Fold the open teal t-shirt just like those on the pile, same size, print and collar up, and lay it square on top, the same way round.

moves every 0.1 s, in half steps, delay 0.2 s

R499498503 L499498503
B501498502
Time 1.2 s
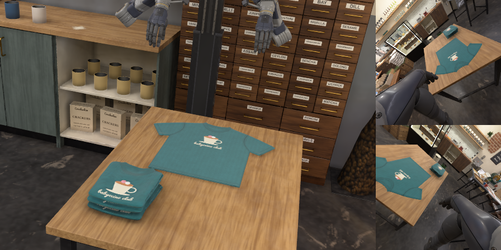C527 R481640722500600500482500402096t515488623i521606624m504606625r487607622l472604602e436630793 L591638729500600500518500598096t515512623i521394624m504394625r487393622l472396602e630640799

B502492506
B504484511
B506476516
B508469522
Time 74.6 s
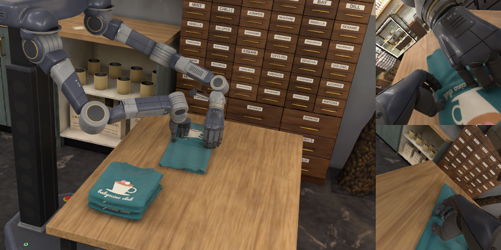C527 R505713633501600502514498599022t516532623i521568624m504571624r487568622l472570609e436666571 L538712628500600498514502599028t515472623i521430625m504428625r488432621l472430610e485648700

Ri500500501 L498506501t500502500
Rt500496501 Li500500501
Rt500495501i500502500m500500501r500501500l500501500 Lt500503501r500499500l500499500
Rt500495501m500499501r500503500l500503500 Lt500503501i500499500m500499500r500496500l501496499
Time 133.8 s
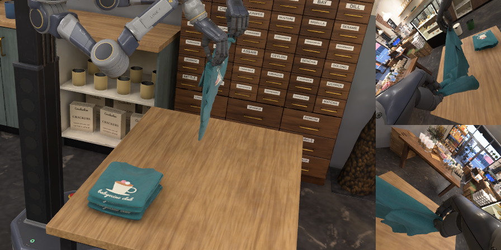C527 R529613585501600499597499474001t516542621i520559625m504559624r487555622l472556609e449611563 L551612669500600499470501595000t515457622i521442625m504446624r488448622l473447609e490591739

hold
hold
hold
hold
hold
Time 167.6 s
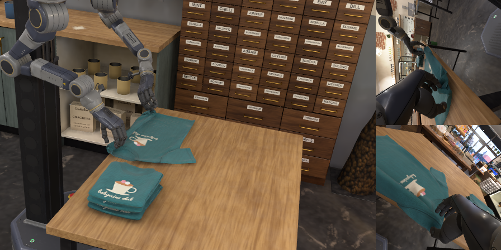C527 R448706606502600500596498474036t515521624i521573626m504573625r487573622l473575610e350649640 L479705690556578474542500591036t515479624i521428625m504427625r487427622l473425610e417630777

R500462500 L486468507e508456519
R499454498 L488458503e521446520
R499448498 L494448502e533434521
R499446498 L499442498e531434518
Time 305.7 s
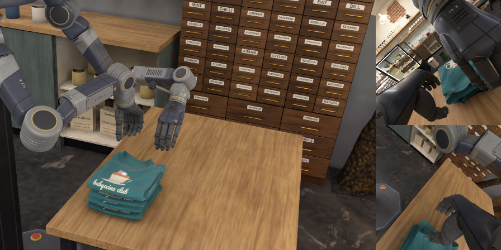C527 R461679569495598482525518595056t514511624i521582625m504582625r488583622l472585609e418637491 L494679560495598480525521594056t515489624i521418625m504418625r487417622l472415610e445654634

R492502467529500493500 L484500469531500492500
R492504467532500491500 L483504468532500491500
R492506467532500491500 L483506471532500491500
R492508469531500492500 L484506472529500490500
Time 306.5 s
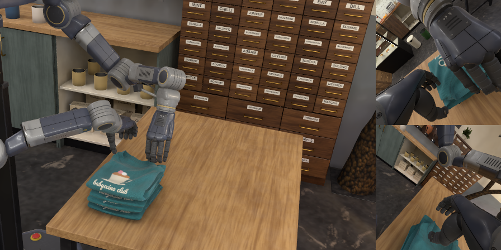C527 R459680557507596527525472593056t514511624i521582625m504582625r488583622l472585609e386654485 L489681549506597524525476594056t515489624i521418625m504418625r487417622l472415610e454645622

R497518492509500499500 L496516493508502497500
R497518495508500497500 L494518494506502498500
R497516495505500497500 L496518498506500498500
R496516498504500499500 L496516498
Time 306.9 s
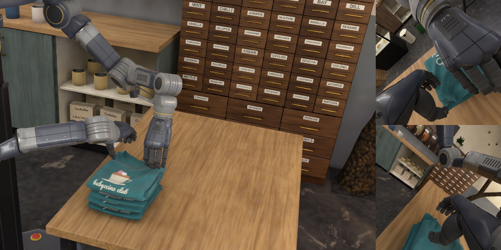C527 R459684555509593535524464590056t514511624i521582625m504582625r488583622l472585609e380657488 L489684547508594532525467591056t515489624i521418625m504418625r487417622l472415610e455643618

R497516499 L497514499502500499500
R498514501 L498514501
hold
hold
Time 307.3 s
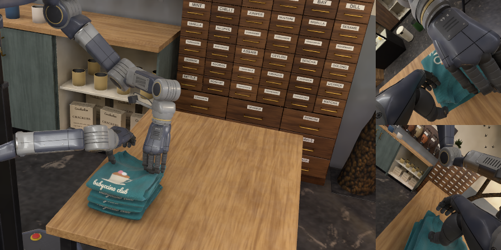C527 R458688555510592538524461589056t514511624i521582625m504582625r488583622l472585609e377659490 L488688547509593535524464590056t515489624i521418625m504418625r487417622l472415610e455643616

hold
hold
hold
R499498503 L499500503
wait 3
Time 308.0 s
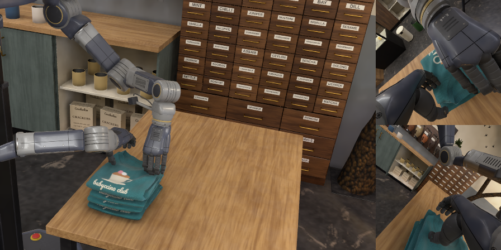C527 R459688555510592538524461589056t514511624i521582625m504582625r488583622l472585609e377659490 L489689547509593535524464590056t515489624i521418625m504418625r487417622l472415610e454643616

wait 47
R497504502 L497504502
R497508502 L497510502
R499510503 L499510503
R499508503 L499508503
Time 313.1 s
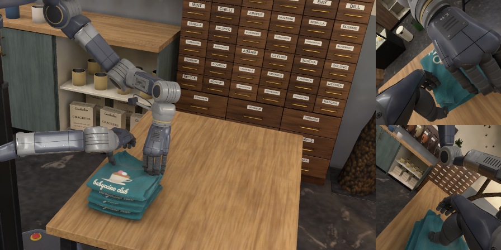C527 R458689555510592538524461589056t514511624i521582625m504582625r488583622l472585609e377659491 L488690547509593535524464590056t515489624i521418625m504418625r487417622l472415610e454644616

R499506503 L498506504
R499506503 L498506504
R499504506 L499504506
R499502506t501500500 L500504507
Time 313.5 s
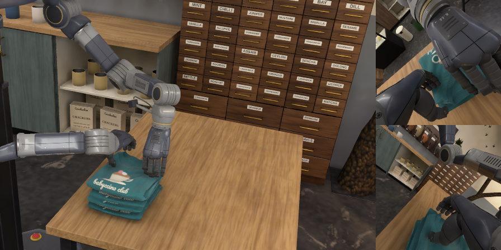C527 R459691555510592538524461589056t514511624i521582625m504582625r488583621l472585609e377660491 L489691547509593535524464590056t515489624i521418625m504418625r487417622l472415610e454644617

R500502507 L501502509m500499500
R501500509t501501500 L502502511
R501500509 L502502511
R499500510 L501502512
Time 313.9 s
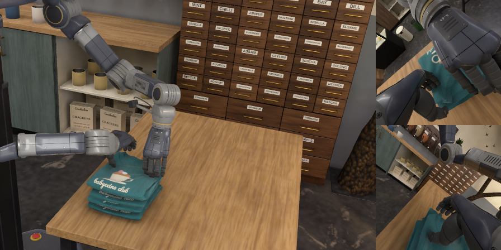C527 R459691556510592538524461589056t515511624i521582625m504582625r488583622l472585609e378660492 L489692548509594534524465590056t515489624i521417625m504418625r487417622l472415610e453645617

R498498508 L499500510i500501501
R500498507 L501500509
hold
hold
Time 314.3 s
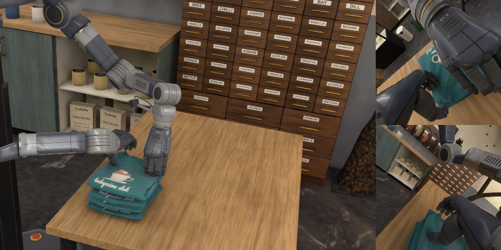C527 R459691557510592538524461589056t515511624i521582625m504582625r488583622l472585609e378660492 L489692549509594534524465590057t515489624i521417626m504417625r487417622l472415610e453645618

Rt500502500 Li499502500
Lm500501501
hold
Li500502499
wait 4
Lm500500499
hold
hold
Li500500501
hold
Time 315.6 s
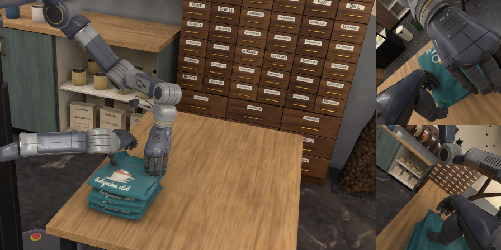C527 R459691558510592538524461589055t515512624i521582625m504582625r488583622l472585609e378660492 L489692550509593534524464590056t515489624i521418626m504418625r487417622l472415610e453645618

Li501500500
hold
Rt500501500 Lm500500501
Rt500500499 Li500499500
Rt500500499
R498498504t500499500 L498498504
R498494504t500500501 L497494502
R499488503 L495492503
R499486503 L494488506
R499490510 L493488512
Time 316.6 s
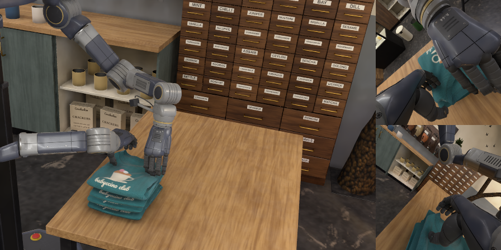C527 R459691558510592538524461589056t515511624i521582625m504582625r488583622l472585609e378660492 L489691550509593535524464590056t515489624i521418625m504418626r487417622l472415610e453645618

R501492516e513494494 L495492518
R503494519 L496496522
R504496524 L496498527
R506500527 L498500530e500504522
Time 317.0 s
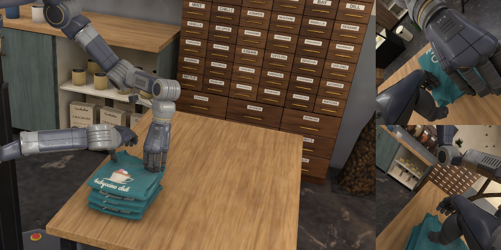C527 R460689560510592538524461589055t515511625i521582625m504582625r488583622l472585609e380659491 L488689552509593535524464590056t515489624i521417625m504418626r487417622l472415610e453646620

R506502527 L498500530
R505504526 L500502529
R505506526 L503504527
R504506524 L506504523
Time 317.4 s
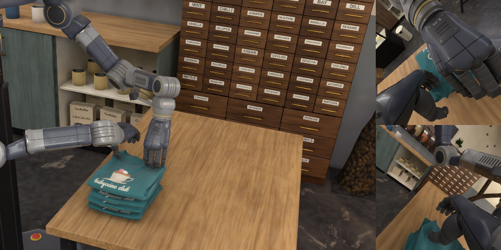C527 R461688565510592538524461589055t515511625i521582625m504582625r488583622l472585609e383659492 L488689558509593535524464590056t515489624i521417625m504418626r487417622l472415610e452648625

R503506522 L504506521
R504506521 L503506519
R503506519 L503504519
R502506518 L502502518
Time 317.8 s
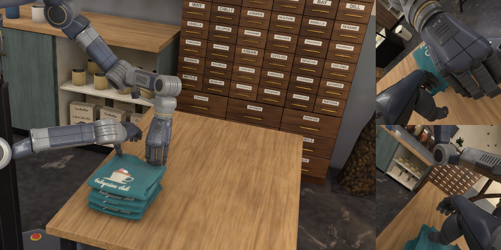C527 R463690570510592538524461589055t515511625i521582625m504582625r488583622l472585609e386659494 L489691563509593535524464590056t515489624i521417625m504418626r487417622l472415610e450649629

R503502515 L502500518
R503498515 L503496515
R503490515 L503488515
R501482516497500499500t500500499 L504482517498500501500
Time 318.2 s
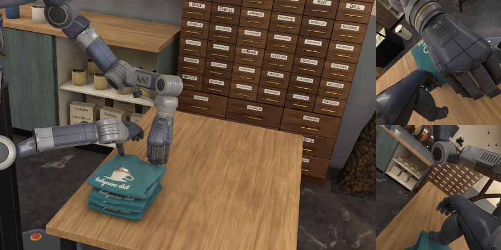C527 R464691574510592538524461589055t515511625i521582625m504582625r488583622l472585609e388660495 L490692567509593535524464590056t515489624i521417625m504418626r487417622l472415610e449650631

R501476519494500502500e530484487 L505476518494500502500
R499470520489500502500 L505470518488500503500
R496466519485500503500 L507466517484500506500
R493464519483500504500 L506466513484500506500
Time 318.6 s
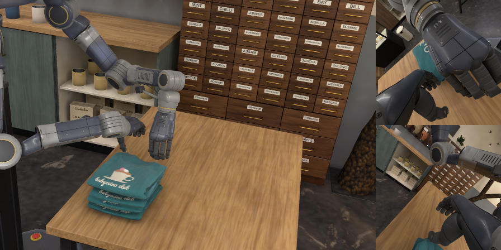C527 R464688578509593536524463590055t515511624i521582625m504582625r488583621l472585609e392658494 L491688571509594532525466591056t515489624i521417625m504418626r487417622l472415610e449650633

R494466513484500506500 L504466509485500503500
R494472509489500502500 L503470508489500502500
R495484503496500501500
L499496498498500501500
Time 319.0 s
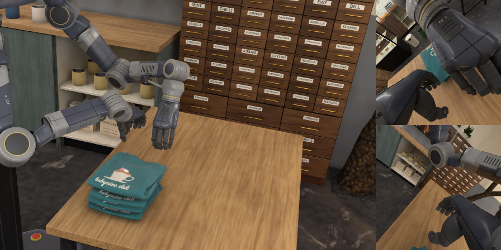C527 R464681581506597524525475594055t515511624i521582625m504582625r488583622l472585609e402652492 L493681573506598521526478594056t515489624i521417625m504418626r487417622l472415610e449650636

hold
hold
hold
hold
